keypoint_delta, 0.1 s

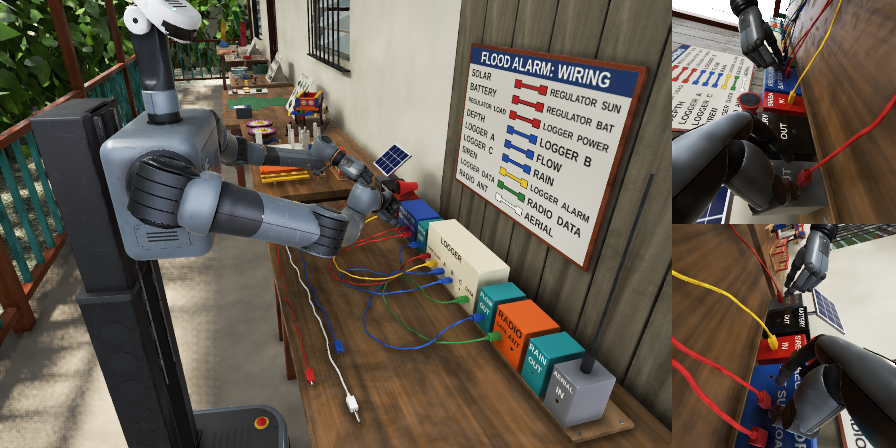R 183 596 1197, 66 74 14, 0 -19 98, 12, tips 15 26 123, 25 67 124, 6 44 68, -13 42 60. L 112 595 1470, 64 74 20, -48 19 86, 13, tips 16 -26 123, 25 -66 125, 6 -44 68, -13 -41 61. Base. Camera 1499, 0 45 89, 100 1 0

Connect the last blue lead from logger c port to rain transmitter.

R478484479500500489504500489t500499500i500500500m500500505r500499505 L463486483497499505496501514t501500500i500499500m500500505r500501505 B500500501
